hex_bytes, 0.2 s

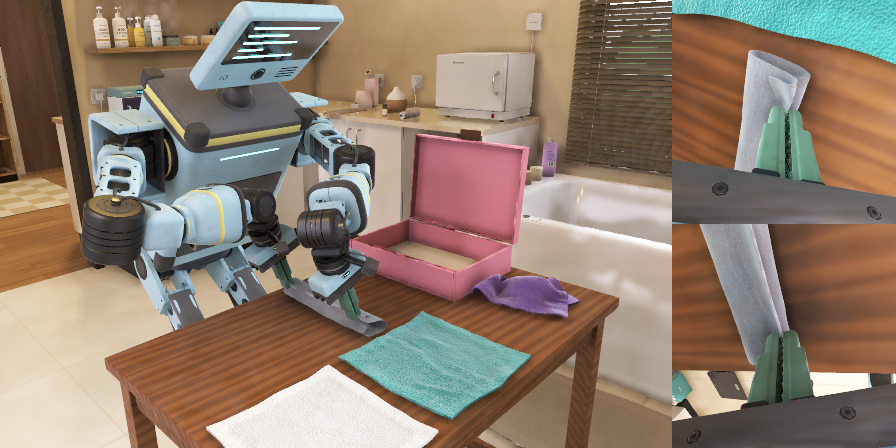R -125 519 1177, 26 94 23, -70 35 -62, 2. L 20 520 1021, 26 93 24, -70 36 -62, 2. Base. Camera 1287, -1 31 95, 100 3 0

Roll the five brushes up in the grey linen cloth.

7FD82A80A7CC7FB802FFF7F682D8047CF800801FFF800800800
